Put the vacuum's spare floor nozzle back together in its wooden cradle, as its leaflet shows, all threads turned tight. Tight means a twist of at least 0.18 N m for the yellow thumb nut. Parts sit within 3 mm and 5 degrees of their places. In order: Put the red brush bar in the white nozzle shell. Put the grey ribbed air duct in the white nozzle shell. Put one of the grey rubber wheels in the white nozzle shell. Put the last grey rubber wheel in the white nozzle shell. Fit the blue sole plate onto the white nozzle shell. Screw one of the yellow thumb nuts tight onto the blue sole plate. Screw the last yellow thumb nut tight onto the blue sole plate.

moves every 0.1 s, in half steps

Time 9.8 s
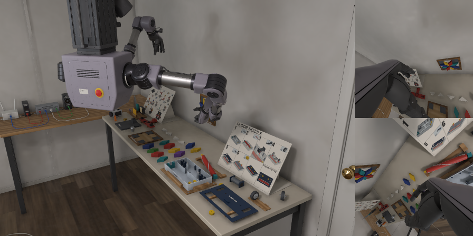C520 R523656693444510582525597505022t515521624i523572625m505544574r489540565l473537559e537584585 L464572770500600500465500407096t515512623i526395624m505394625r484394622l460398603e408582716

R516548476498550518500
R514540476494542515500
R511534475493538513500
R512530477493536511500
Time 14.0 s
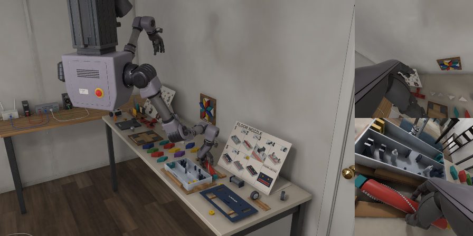C520 R539732674537593508407537494018t515524624i523571626m505544574r489540566l473537559e494654619 L464572770500600500465500407096t515512623i526395624m505394625r484394622l460398603e408582716

Rt501511498i499488497m500500498r500500497l500500498
Rt501517495i498480494m500500497
Rt502519495m500500497r500500497l500500497
R500500500t502520494i498480494m500500497r500500497
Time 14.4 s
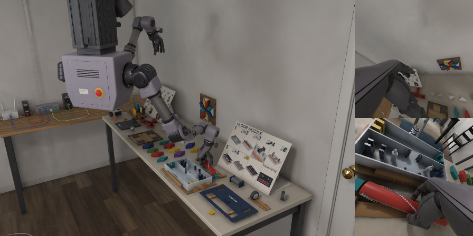C520 R539732674537593508407537495015t514526624i522569625m505544571r489540563l473537557e494654619 L464572770500600500465500407096t515512623i526395624m505394625r484394622l460398603e408582716

Rt504519495m500500497r500500497l500500498
Rm500500497r500500497l500500498
Rm500500497r500500497l500500498
hold
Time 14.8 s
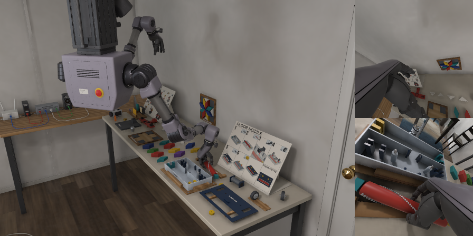C520 R539732674537593508407537495015t514526624i522568625m505544567r489540559l473537554e494654619 L464572770500600500465500407096t515512623i526395624m505394625r484394622l460398603e408582716

R500490500m500500497r500501497l500501498
R500472500
R496450496500512500500
R485430490500532498500m500501498r500501499l500501499
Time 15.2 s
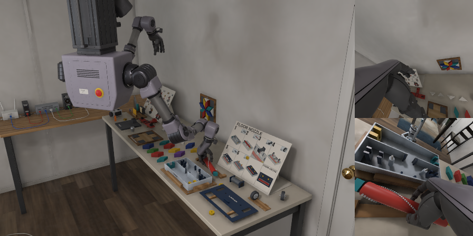C520 R538725674537593506407537500015t514526624i522568625m505544565r488541557l473538553e495654615 L464572770500600500465500407096t515512623i526395624m505394625r484394622l460398603e408582716

R474430483499554494500
R466446481501568492500
R464460482501576494500m500500499r500501499l500501499
R464470480499578494500
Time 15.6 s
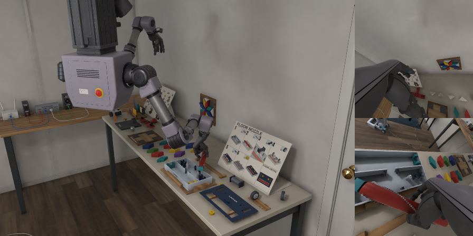C520 R531714669540590487421542544016t514526624i522568625m505545563r488542556l472540551e494653600 L464572770500600500465500407096t515512623i526395624m505394625r484394622l460398603e408582716

R466476479497578492500
R464482480495580492500
R465486477495580494500
R467490477493578495500
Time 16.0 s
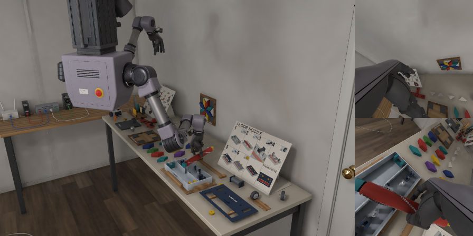C520 R524710663530588463459547578016t514526624i522568625m505545563r488543555l472540551e488654592 L464572770500600500465500407096t515512623i526395624m505394625r484394622l460398603e408582716

R467492477493578495500
R468494479494578497500t505519495
R467498475492578497500
R467502475490578499500
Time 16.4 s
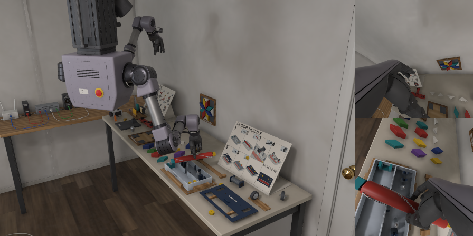C520 R516709657507585447507552585016t515525624i522568625m505545563r488543555l472540551e480656590 L464572770500600500465500407096t515512623i526395624m505394625r484394622l460398603e408582716

R467504475490578499500
R469506473492578499500
R467510471492578501500
R467514469492578503500
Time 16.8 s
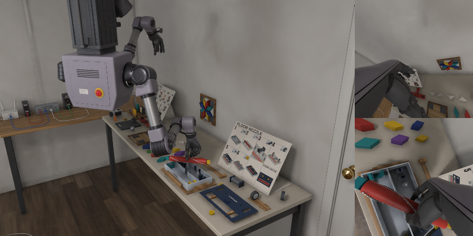C520 R509711652480582446546556569016t515525624i522568625m505545563r488543555l472540551e474658588 L464572770500600500465500407096t515512623i526395624m505394625r484394622l460398603e408582716

R467520469492578505500
R466526467492578505500
R471532469492570505500
R475532476494550505500
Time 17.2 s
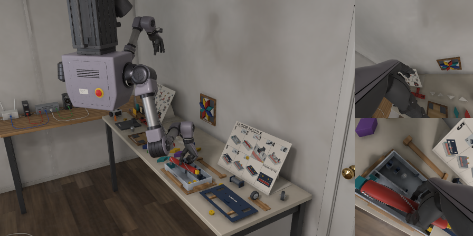C520 R501717645449578463574561528016t515525624i522568625m505545563r488543555l472540551e471657583 L464572770500600500465500407096t515512623i526395624m505394625r484394622l460398603e408582716

R482526486498528502500
R491514493500512502500
R498508496
R500502500500500500500
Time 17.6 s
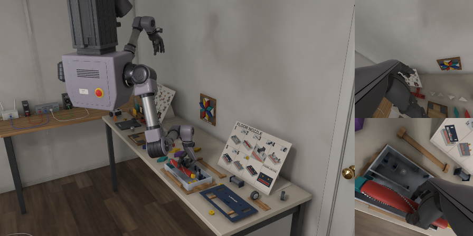C520 R499720644445577467575562522016t515525624i522568625m505545563r488543555l472540551e470656581 L464572770500600500465500406096t515512623i526395624m505394625r484394622l460398603e408582716

hold
hold
R502498500
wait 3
R500500496500502500500
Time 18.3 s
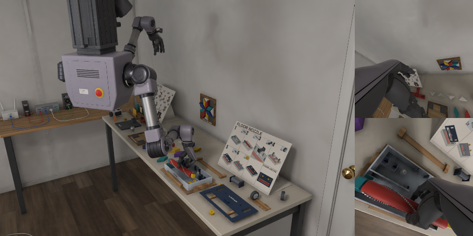C520 R499720644446577467575562522016t515525624i522568625m505545563r488543555l472540551e470656581 L464572770500600500465500407096t515512623i526395624m505394625r484394622l460398603e408582716

R501500492
R501504494500502502500
R502508498
R502510502
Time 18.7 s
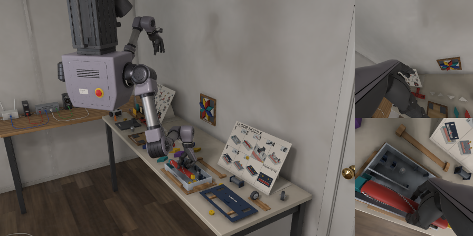C520 R499721643444577468575563521016t515525624i522568625m505545563r488543555l472540551e471656580 L464572770500600500465500407096t515512623i526395624m505394625r484394622l460398603e408582716

R500512502
R498510504
R496506504502500500500
R498504504504500502500
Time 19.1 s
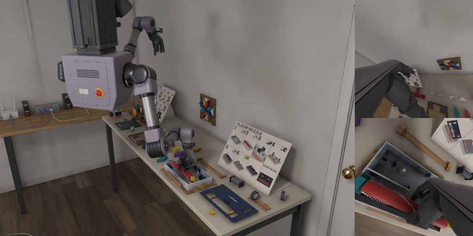C520 R498723644444577468575563521016t515525624i522568625m505545563r488543555l472540551e470656581 L464572770500600500465500406096t515512623i526395624m505394625r484394622l460398603e408582716

R500506500506500503500
R500506500506500503500
R500506500504500502500
R504504502504500500500
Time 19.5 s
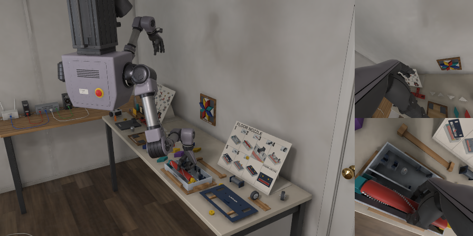C520 R498724644443577471574563524016t515525624i522568625m505545563r488543555l472540551e471655580 L464572770500600500465500407096t515512623i526395624m505394625r484394622l460398603e408582716

R504502502504500496500
R502502500507500489500
R498506498510500483500
R496508496512500477500
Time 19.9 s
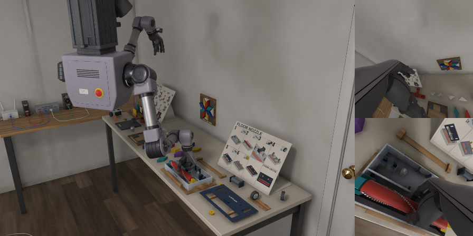C520 R499725644449582475578557527016t515525624i522568625m505545563r488543555l472540551e468655577 L464572770500600500465500407096t515512623i526395624m505394625r484394622l460398603e408582716

R494508497512502477500
R494508497512502479500
R496508496508500485500
R498508498
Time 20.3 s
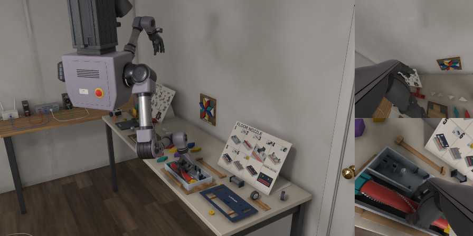C520 R498727644460590482585544530016t515525624i522568625m505545563r488543555l472540551e458654574 L464572770500600500465500407096t515512623i526395624m505394625r484394622l460398603e408582716

R500508498502500498500
hold
hold
hold
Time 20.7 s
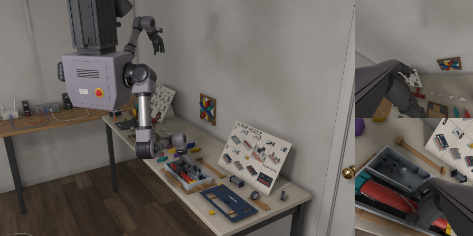C520 R498728643462591483586542531016t515525624i522568625m505545563r488543555l472540551e457654574 L464572770500600500465500406096t515512623i526395624m505394625r484394622l460398603e408582716

Rt501510498i499490498
Rt500501500i500500501
Rt500499500i500501500
R500500500
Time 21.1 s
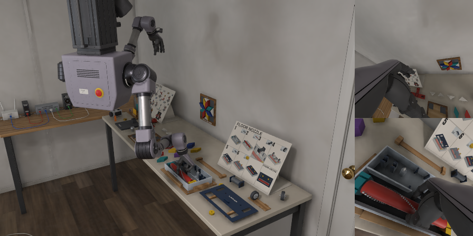C520 R498728643462591483586542530018t515524625i523570626m505545563r488543555l472540551e457654574 L464572770500600500465500407096t515512623i526395624m505394625r484394622l460398603e408582716

Rt500499500i500500499
hold
R500492502
R502478502
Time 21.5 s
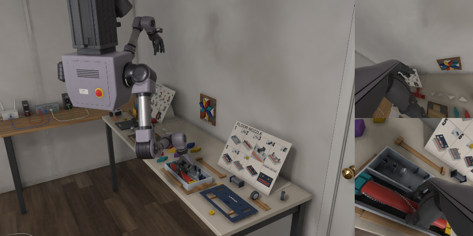C520 R498727644462591483586542530020t514523625i523572626m505545563r488543555l472540551e458654574 L464572770500600500465500407096t515512623i526395624m505394625r484394622l460398603e408582716

R504460502
R504446502
R502442502m500500501r500500501
R502448502i500499500m500499505r500498505l500499504
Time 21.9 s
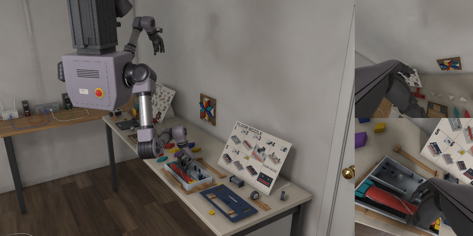C520 R499718644462591483586541530019t514523624i523570626m505545563r488543556l472540551e460653571 L464572770500600500465500407096t515512623i526395624m505394625r484394622l460398603e408582716

R500466500m500500506r500497506l501498505
R500484500m500500506r500497507l501498506
Rm500500506r500499506l500499504
Rm500499505l500500503
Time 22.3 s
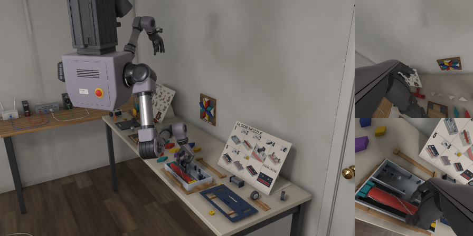C520 R499713644462591483586542530019t514523624i523570626m505544571r489539564l473538558e462652570 L464572770500600500465500407096t515512623i526395624m505394625r484394622l460398603e408582716

Rm500499504l500500502
Rt500499500i500502500
Rt500491501i501511502m500501512
Rt500479501i502522502m500511532
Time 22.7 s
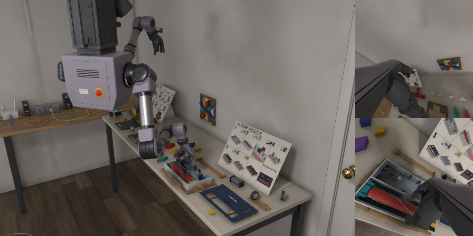C520 R499713644462591483586542530026t514519625i523576627m505543580r489540565l473538559e462652570 L464572770500600500465500407096t515512623i526395624m505394625r484394622l460398603e408582716

Rt501471499i503530499m500539547r500500501
Rt501473498m500559539
Ri501515497m500546520
Rm500526502
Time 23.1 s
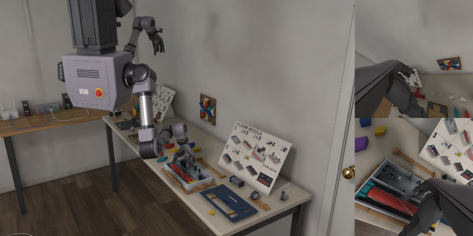C520 R499713644462591483586542530096t515489623i526604625m505598626r489540566l473538559e462652570 L464572770500600500465500407096t515512623i526395624m505394625r484394622l460398603e408582716

Rm500512499
hold
hold
hold
hold
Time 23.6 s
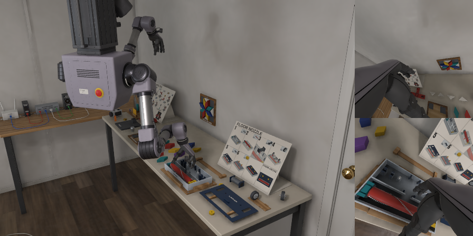C520 R499713644462591483586542530096t515488623i526606624m505607625r489540566l473538559e462652570 L464572770500600500465500407096t515512623i526395624m505394625r484394622l460398603e408582716

R525496493500498498500t500507501i499495501m500497500
R553492486502494496500t500510501i499491501m500493500
R582490477503492492500t500513501i499489501m500490500
R594492472505492491500t500511500i499490500m500489500
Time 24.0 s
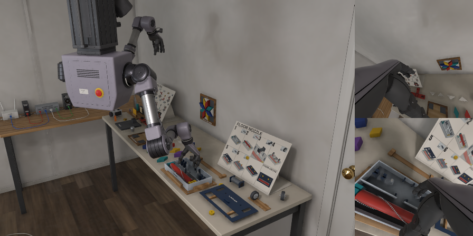C520 R506712642464592482586540533089t515496624i525599625m505602625r489540566l473538559e475646565 L464572770500600500465500407096t515512623i526395624m505394625r484394622l460398603e408582716

R603494469505492491500t500511500i499490500m500489500
R604498471505492491500t499511500i499489500m500489500
R604500471507492489500t499511500i499489500m500489500
R602502471507492489500i499489500m500489500
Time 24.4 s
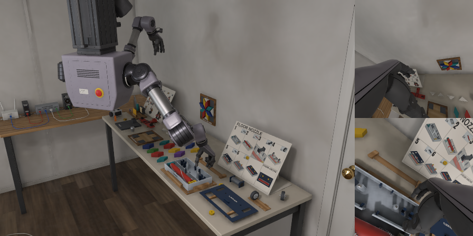C520 R530712636472595484586532540059t515511624i524584626m505586625r489540566l473538559e501628559 L464572770500600500465500407096t515512623i526395624m505394625r484394622l460398603e408582716

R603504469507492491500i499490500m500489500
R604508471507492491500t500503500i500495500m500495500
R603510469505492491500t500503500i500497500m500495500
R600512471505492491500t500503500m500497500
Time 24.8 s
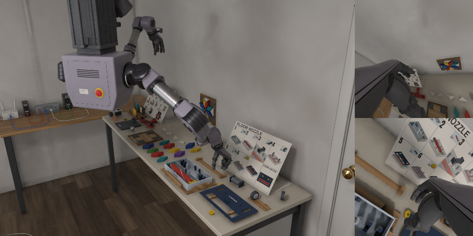C520 R550713631478597487585526546045t515516624i523575626m505577625r489540566l473538559e514614561 L464572770500600500465500407096t515512623i526395624m505394625r484394622l460398603e408582716

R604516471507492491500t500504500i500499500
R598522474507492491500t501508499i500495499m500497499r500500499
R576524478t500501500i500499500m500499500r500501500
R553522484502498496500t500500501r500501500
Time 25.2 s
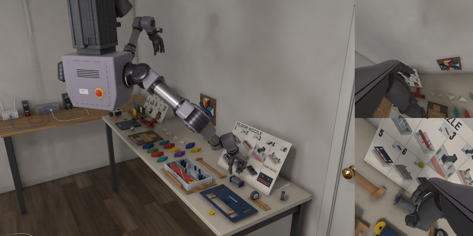C520 R573717625483598490583519552035t515522624i523572625m505573625r489540566l473538559e516618566 L464572770500600500465500406096t515512623i526395624m505394625r484394622l460398603e408582716

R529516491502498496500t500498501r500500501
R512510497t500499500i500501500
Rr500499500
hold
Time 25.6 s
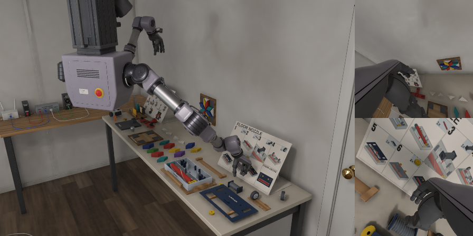C520 R577719624485598491583517553039t515520625i523573625m505574625r489540567l473538559e515621568 L464572770500600500465500407096t515512623i526395624m505394625r484394622l460398603e408582716

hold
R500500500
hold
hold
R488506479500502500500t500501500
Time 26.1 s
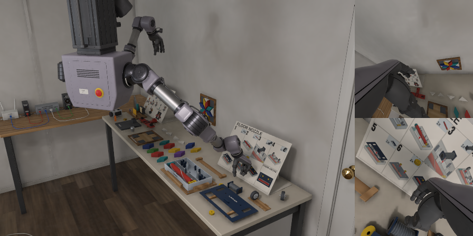C520 R577719624485598491583517553039t515520624i523574625m505574625r489540566l473538559e515622568 L464572770500600500465500407096t515512623i526395624m505394625r484394622l460398603e408582716

R476514460500504500500i500499500m500499500
R468530447500504500500t500504500i500498500r500500499
R471542455500504500500t500501500i500499500r500501500
R481550470500504500500
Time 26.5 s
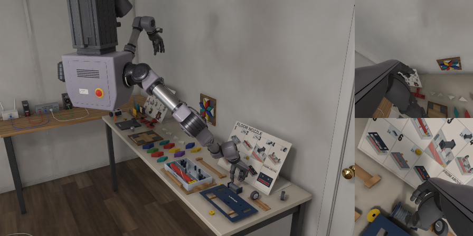C520 R572723616485598491584517551036t515522624i523572625m505573625r489540566l473538559e511622563 L464572770500600500465500407096t515512623i526395624m505394625r484394622l460398603e408582716

R491550489
R496538498t500499500
R498522500
R500510498
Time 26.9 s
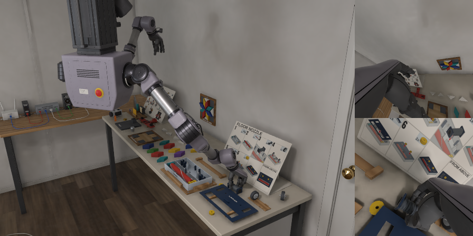C520 R570733613485599491585517550037t515521624i523572625m505573625r489541566l473538559e506630566 L464572770500600500465500406096t515512623i526395624m505394625r484394622l460398603e408582716

hold
hold
Rt500502500i500498500m500499500
Rt500505500i500495500m500496500
Rm500496500
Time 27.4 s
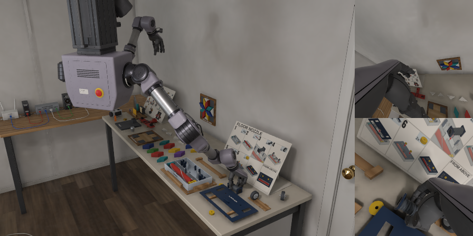C520 R570733613485598491585517550034t515521624i522569625m505571625r489541566l473538559e506630566 L464572770500600500465500407096t515512623i526395624m505394625r484394622l460398603e408582716

Rt500505500i500495500m500496500
R498504500500500500500t500506500i500495500m500496500
Ri500495500m500496500
R500504500t500506500i499495500m500496501
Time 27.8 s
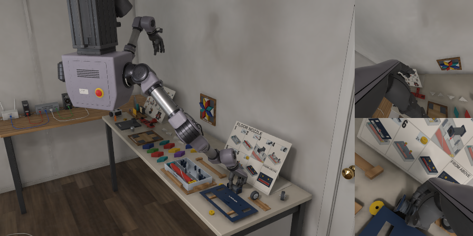C520 R570733613484598491585518550028t514521625i522564626m505566625r489541566l473538559e506630566 L464572770500600500465500407096t515512623i526395624m505394625r484394622l460398603e408582716

Rt501505500m500496501
Rt501503499i500500499m500495500
Rt501506499i500498499m500499499
Rt501514497i500494498m500496498r500500499l500500499
